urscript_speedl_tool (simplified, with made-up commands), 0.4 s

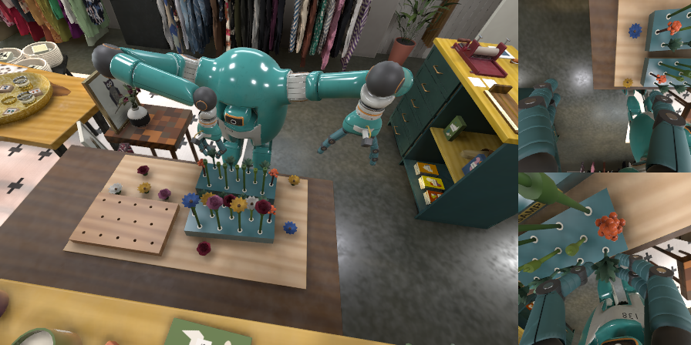R -143 676 609, 0 100 -3, -88 1 48, 28, tips 0 -22 145, 12 22 146, -12 23 146. L 279 500 464, 0 100 0, -98 0 19, 126, tips 0 75 145, 12 -74 147, -12 -74 147. Base. Camera 823, 4 79 61, 100 -5 0

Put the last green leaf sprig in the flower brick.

right: speedl(in_tool([-0.002, -0.001, 0.021, 0.00, 0.00, 0.00]), a=5)
right: rq_move(228)
right: set_thumb([0.000, 0.000, 0.000])
right: set_index([0.000, 0.000, 0.000])
right: set_middle([0.000, 0.000, 0.000])
left: speedl(in_tool([0.000, 0.000, 0.000, 0.00, 0.00, 0.00]), a=5)
left: rq_move(0)
left: set_thumb([0.000, 0.000, 0.000])
left: set_index([0.000, 0.000, 0.000])
left: set_middle([0.000, 0.000, 0.000])
set_base([0.000, 0.000, 0.000])
